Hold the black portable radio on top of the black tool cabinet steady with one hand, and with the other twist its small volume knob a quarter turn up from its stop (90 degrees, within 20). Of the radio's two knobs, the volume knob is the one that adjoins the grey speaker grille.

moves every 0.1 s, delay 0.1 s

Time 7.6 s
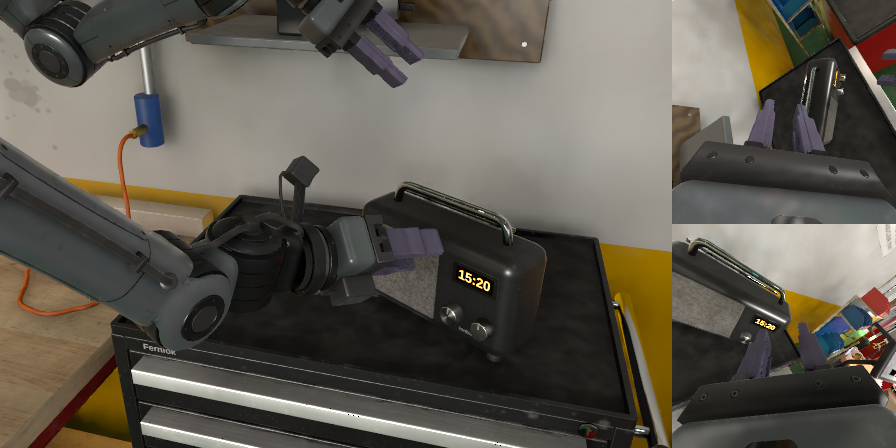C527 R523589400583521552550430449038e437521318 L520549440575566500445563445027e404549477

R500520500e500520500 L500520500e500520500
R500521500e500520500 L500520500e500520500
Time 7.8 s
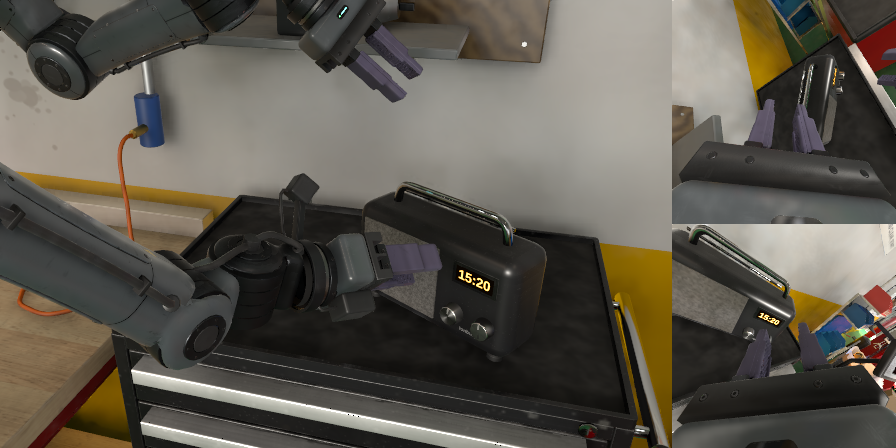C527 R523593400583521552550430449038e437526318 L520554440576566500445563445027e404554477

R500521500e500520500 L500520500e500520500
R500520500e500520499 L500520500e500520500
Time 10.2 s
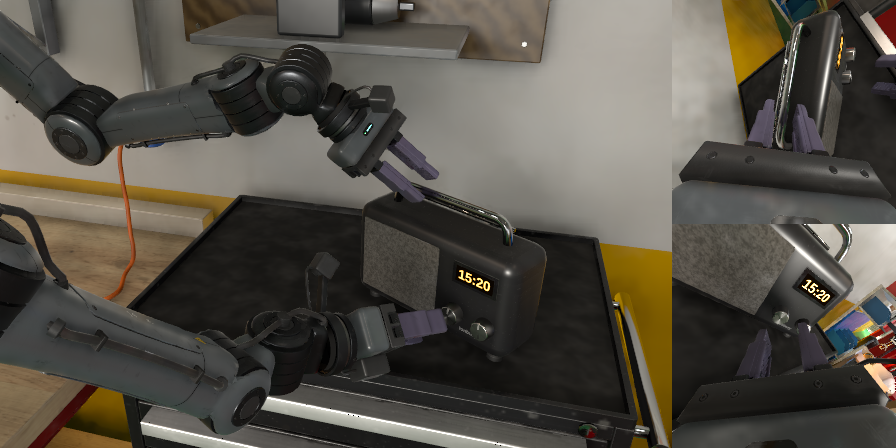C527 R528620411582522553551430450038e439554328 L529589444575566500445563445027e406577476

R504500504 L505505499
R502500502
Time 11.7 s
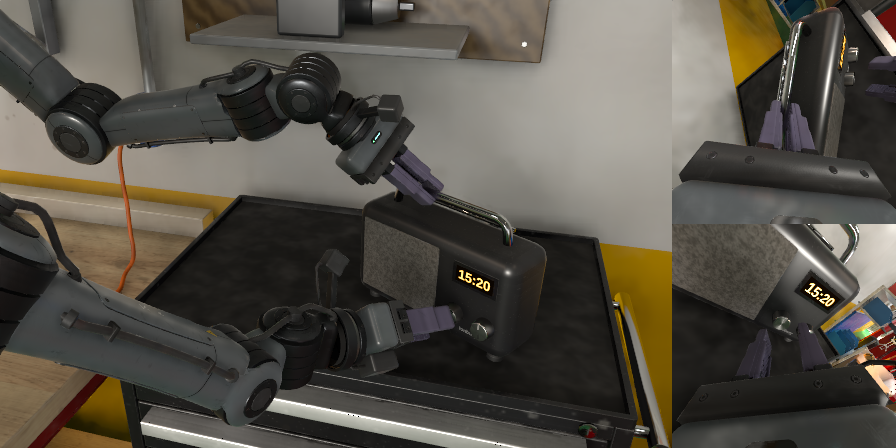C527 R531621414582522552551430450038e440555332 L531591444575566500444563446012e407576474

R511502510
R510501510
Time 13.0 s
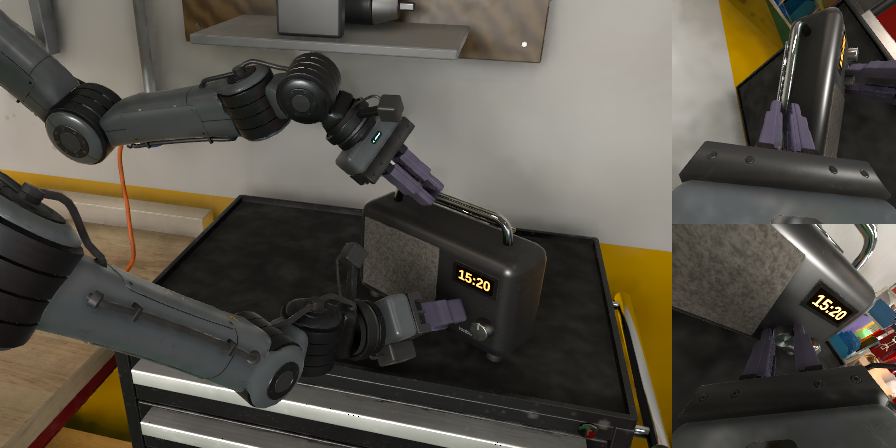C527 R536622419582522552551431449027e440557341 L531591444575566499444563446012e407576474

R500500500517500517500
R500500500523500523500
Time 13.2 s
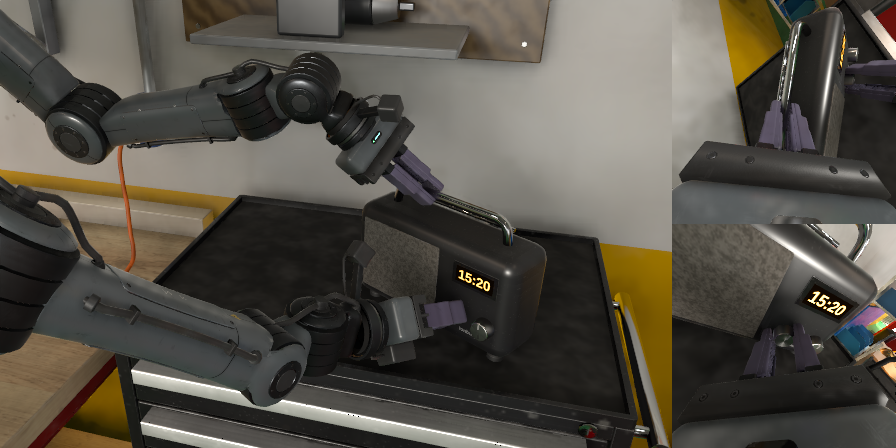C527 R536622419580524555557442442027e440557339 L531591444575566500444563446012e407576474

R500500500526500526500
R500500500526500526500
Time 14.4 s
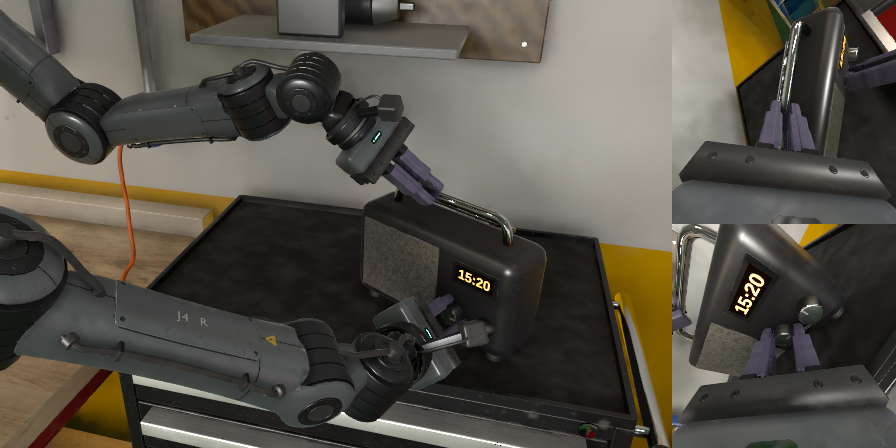C527 R536622419553521582550571450027e436563342 L531591444575566500444563446012e407576474

hold
R500499501500500500510
hold
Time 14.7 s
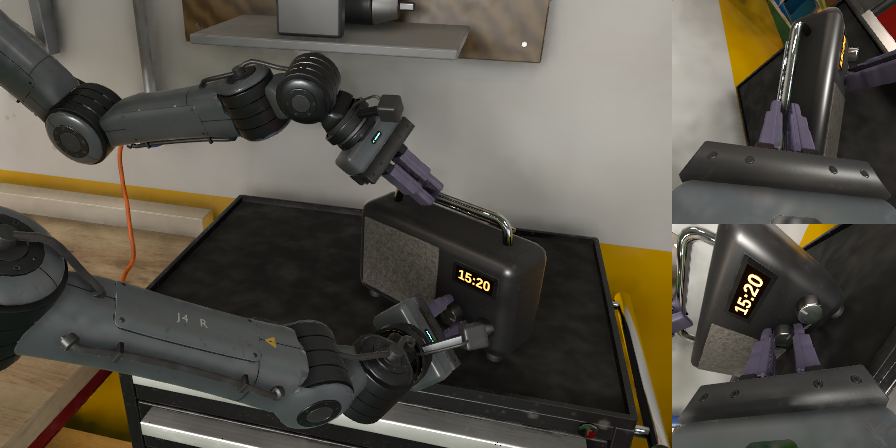C527 R536622419553521582549571450027e436564342 L531591444575566500444563446012e407576474

hold
hold
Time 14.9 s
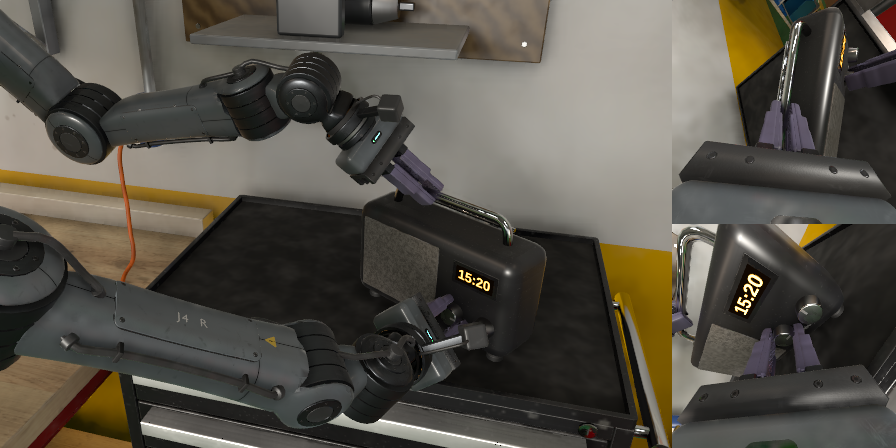C527 R536622419553521582549571450027e436564342 L531591444575566500444563446012e407576474

hold
hold
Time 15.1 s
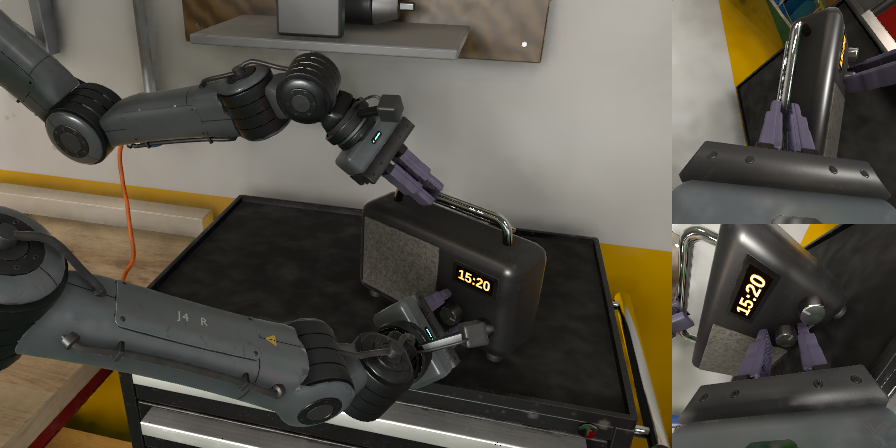C527 R536621420553521582549571450037e436564342 L531591444575566500444563446012e407576474

R500501499 L501500501500499500515
R498501497
R495500494
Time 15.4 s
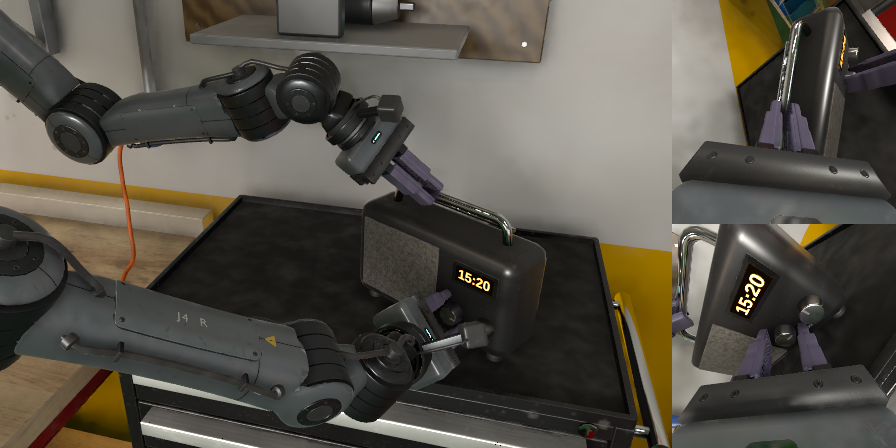C527 R536621419553521582549571450037e436564341 L531591444575566500444563446012e407576474

R490500490
R486500486
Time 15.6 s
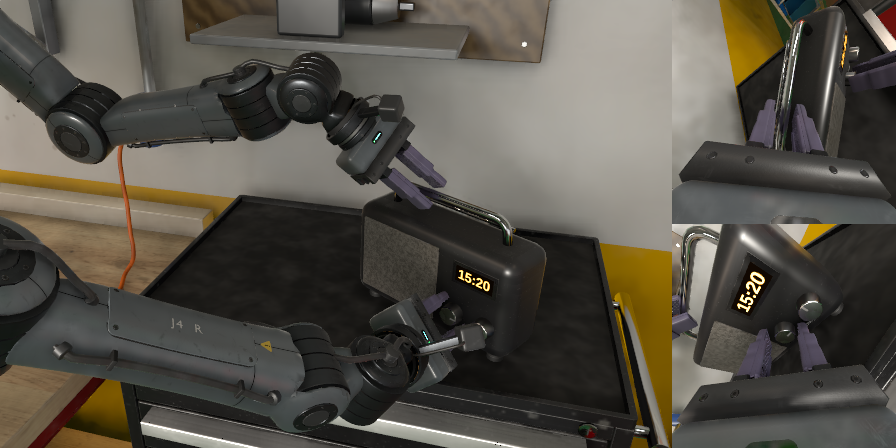C527 R535621418553521582549571450037e436564339 L531591444575566500445563446027e407576474

R482499482
R480498479500500500527 L499499499
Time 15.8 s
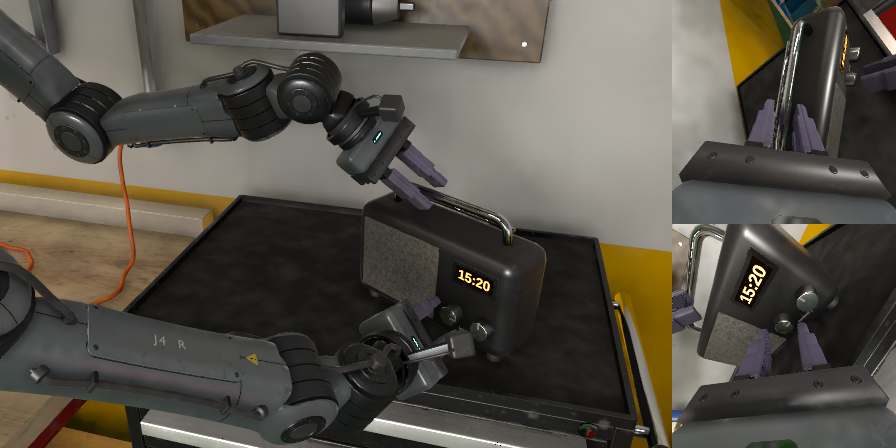C527 R531621414553521582549571450037e434564333 L531591444575566500445563446027e407576474

R479497478 L496496499
R479496479 L492494500
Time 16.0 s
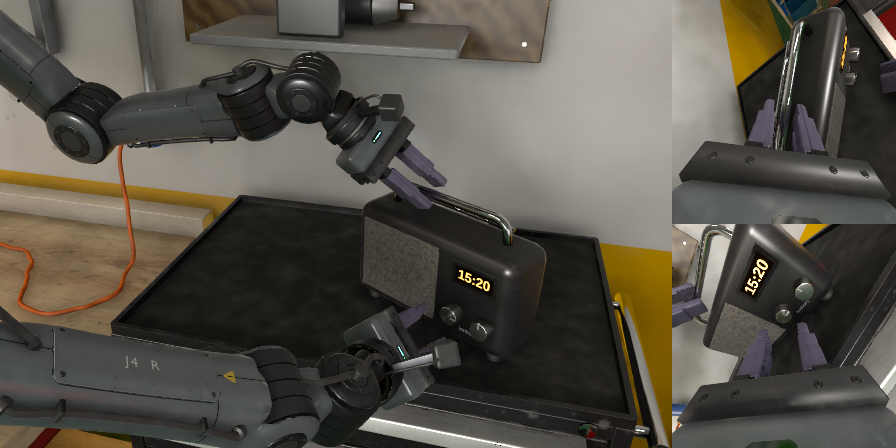C527 R526621409553521582549571450037e432564325 L531590444575566500445563446027e407576474

R480494481 L486489500
R483494484 L481484500500500500537
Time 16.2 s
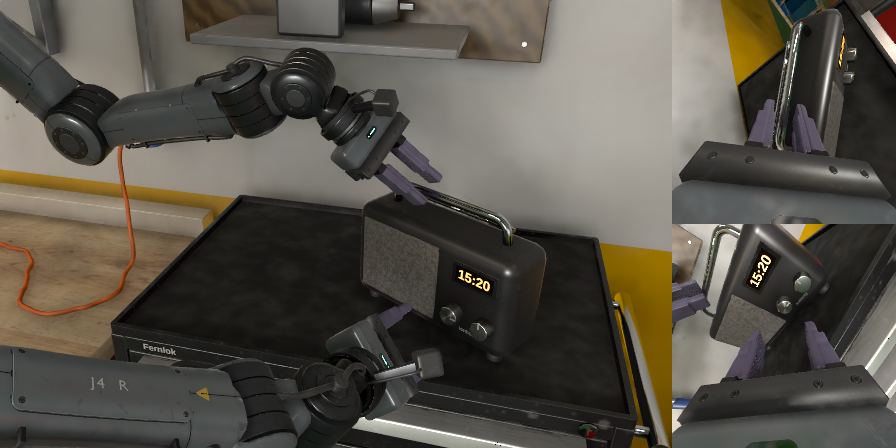C527 R522620405553521582549571450062e429563317 L529589444575566500445563446027e406577475

R488495488 L477481500e490506510
R492497492 L475478500e491506511
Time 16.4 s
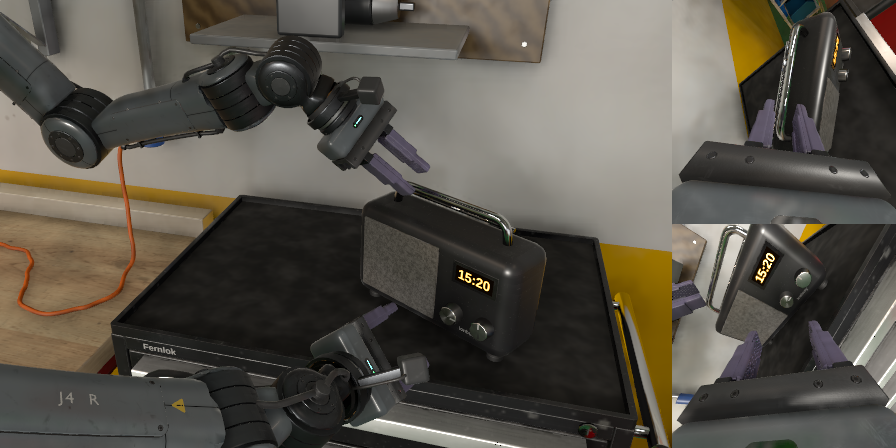C527 R518618401553521582549571450064e426562311 L524585444575566500445563446027e404579476

L474477500e491506509
L475478500
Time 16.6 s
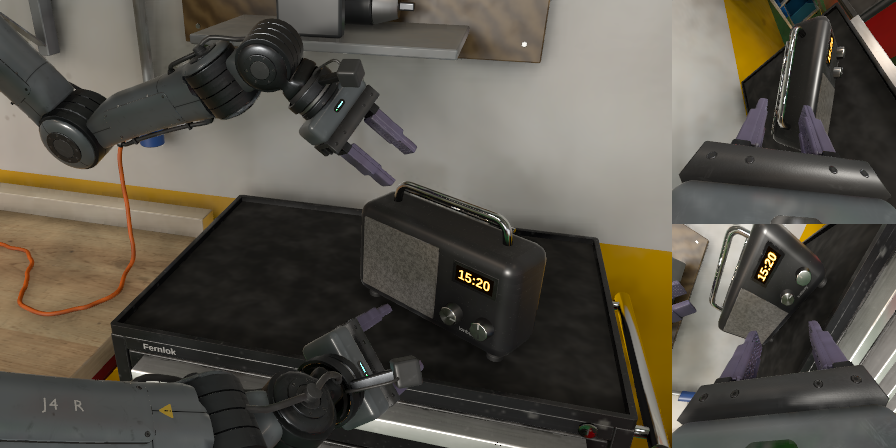C527 R517618400553521582549571450064e425561309 L518579444576565500445564446050e402580479

L481483500
L488490500
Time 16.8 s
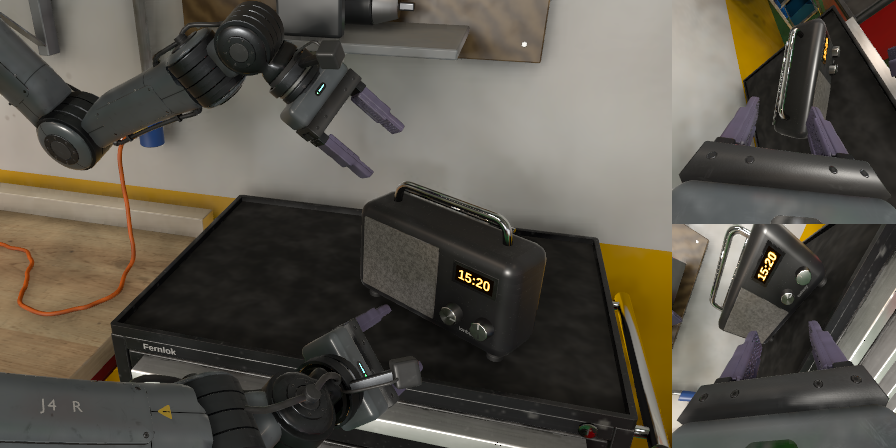C527 R517618400553521582549571450064e424561309 L513575444576565500445564446064e401581480

L495495500
hold
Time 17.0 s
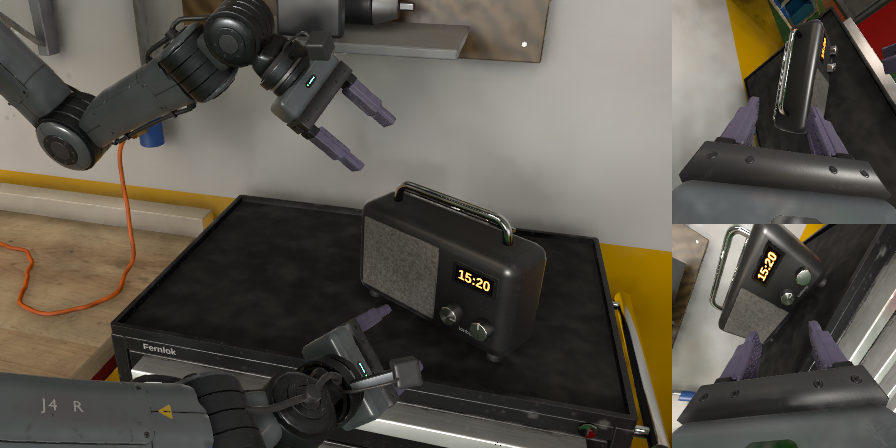C527 R517618400553521582549571450064e425561309 L510573444576566500445564446064e400581481

R500500500 L500500500
hold
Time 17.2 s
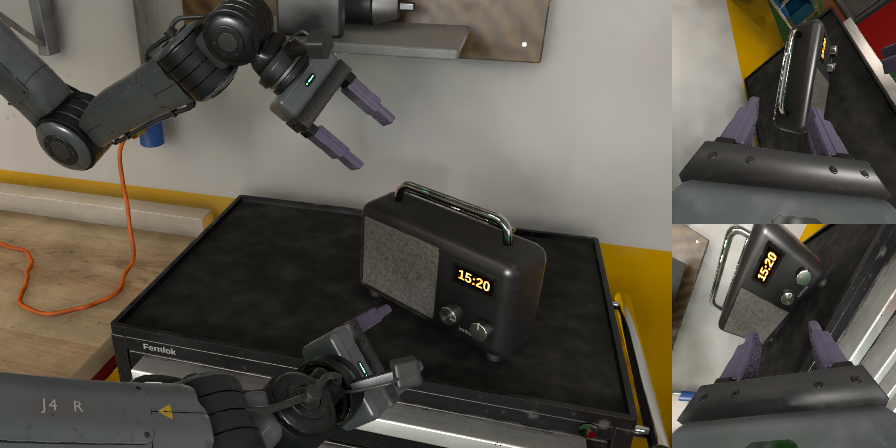C527 R517618400553521582549571450064e425561309 L510573444575566500445563446064e400581481

hold
hold
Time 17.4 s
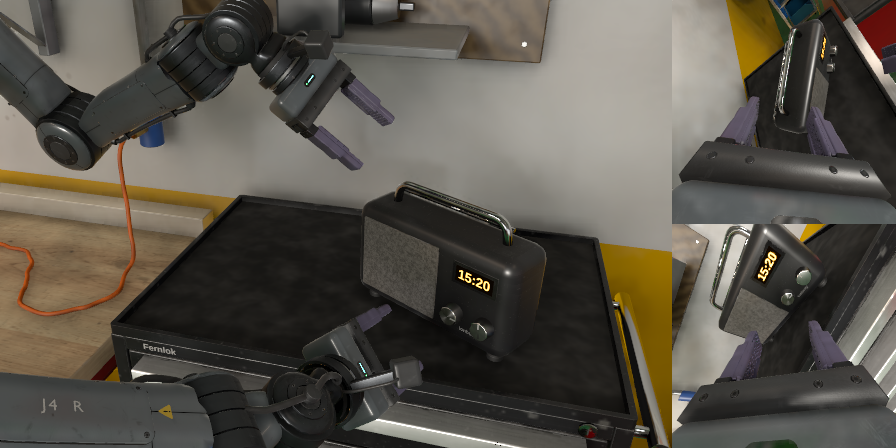C527 R517618400553521582549571450064e425561309 L510573444575566500445563446064e400582481

hold
hold
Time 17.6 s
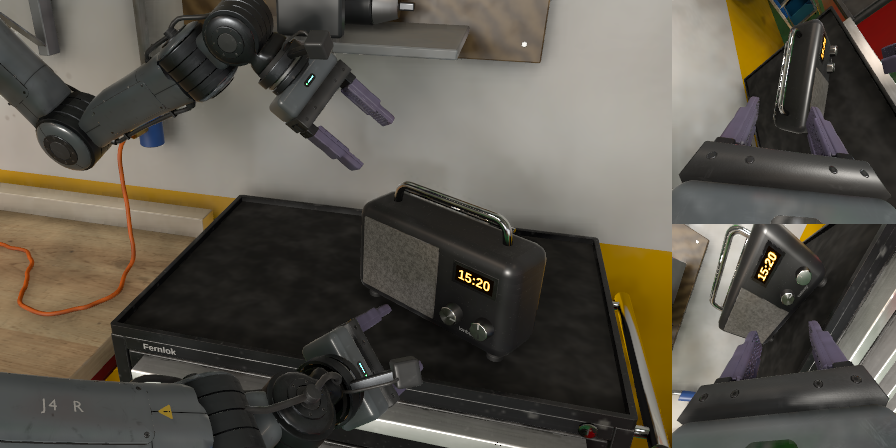C527 R517618400553521582549571450064e425561309 L510573444575566500445563446064e400582481

hold
hold
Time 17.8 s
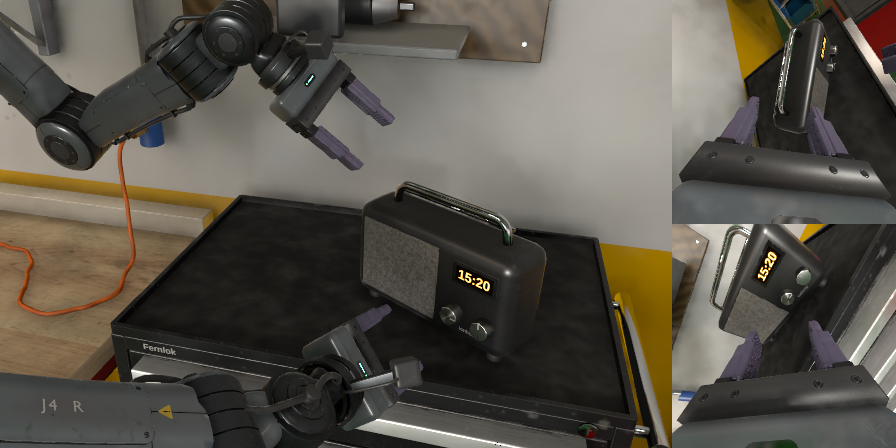C527 R517618400553521582549571450064e425561309 L510573444575566500445563446064e400582481

done
